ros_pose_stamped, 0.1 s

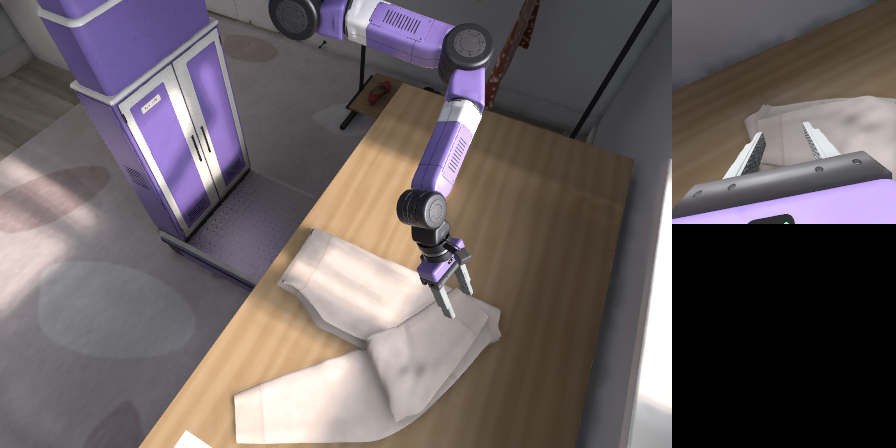R 883 -313 122, 53 -11 -84, -21 -98 0, 64. Camera 842 -808 1016, -28 50 -82, 88 48 0
pose: {position: {x: 0.8826, y: -0.3129, z: 0.1224}, orientation: {x: 0.954, y: -0.104, z: 0.280, w: 0.030}}
gripper: {position: 0.0644}

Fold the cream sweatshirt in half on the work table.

pose: {position: {x: 0.8895, y: -0.3099, z: 0.1215}, orientation: {x: 0.954, y: -0.100, z: 0.282, w: 0.029}}
